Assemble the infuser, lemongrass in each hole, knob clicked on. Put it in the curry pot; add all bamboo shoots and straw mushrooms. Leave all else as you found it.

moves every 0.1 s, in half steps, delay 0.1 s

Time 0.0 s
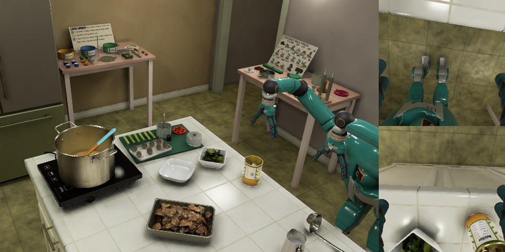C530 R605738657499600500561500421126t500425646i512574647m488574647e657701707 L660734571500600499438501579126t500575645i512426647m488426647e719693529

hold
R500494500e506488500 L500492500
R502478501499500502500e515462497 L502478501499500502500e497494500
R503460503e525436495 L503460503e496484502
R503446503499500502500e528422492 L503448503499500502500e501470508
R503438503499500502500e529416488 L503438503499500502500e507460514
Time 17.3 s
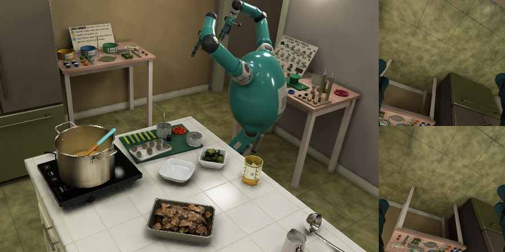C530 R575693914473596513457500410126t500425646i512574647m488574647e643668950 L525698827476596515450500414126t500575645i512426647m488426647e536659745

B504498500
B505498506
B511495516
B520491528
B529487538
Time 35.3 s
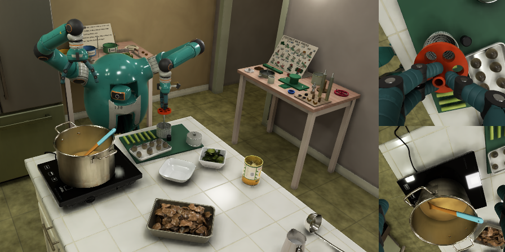C530 R383676645503599488596500527126t500425646i512574647m488574647e330659688 L478735701501600500518500402002t500511644i512493646m488491647e519670763

L500502500500498503500
L501504498503494505500
L504508498508490506500
L503512500508488506500
L501512498506490505500
L501510498
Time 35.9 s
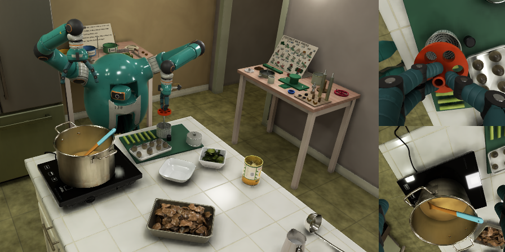C530 R383676644503599488596500527126t500425646i512574647m488574647e330659688 L479736700496600504524505403002t500511644i512493646m488491647e520671762

L500510500
L500508500
L500506500
hold
hold
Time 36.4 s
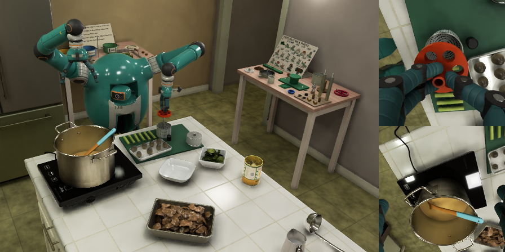C530 R382676645503599488596500527126t500425646i512574647m488574647e330659688 L479739700495600505526507404002t500511644i512493646m488491647e520673761

hold
L500508500
L500522500
L500536500
L500544500
L498546499499500502500
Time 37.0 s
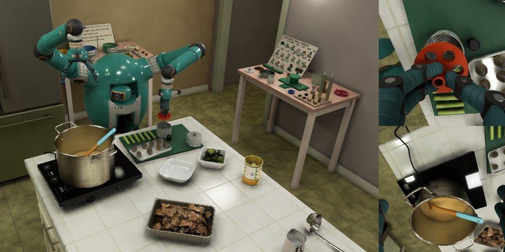C530 R382676645503599488596500527126t500425646i512574647m488574647e330659688 L479742700495600505526507404002t500511644i512493646m488491647e521674760

L498546499
L500542500
L500536500
L500532500
L500528500
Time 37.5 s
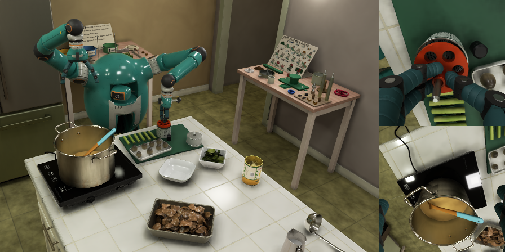C530 R383676644503599488596500527126t500425646i512574647m488574647e330659688 L479756700494600505526506404002t500511644i512493646m488491647e522679758

L500524500
L500520500
L500514500e497498497
L500508500
L500504500
